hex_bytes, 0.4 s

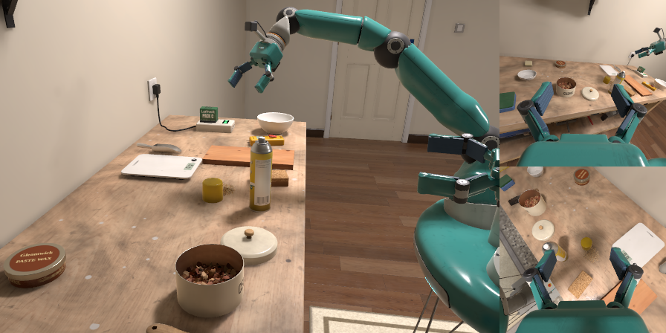R -10 201 1042, -51 69 -52, -71 1 71, 90. L 234 189 492, -88 7 46, 45 -18 88, 96. Camera 1377, 1 38 93, 100 -2 0

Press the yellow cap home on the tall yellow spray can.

63A857C9684972A7C3237800800800800800800000
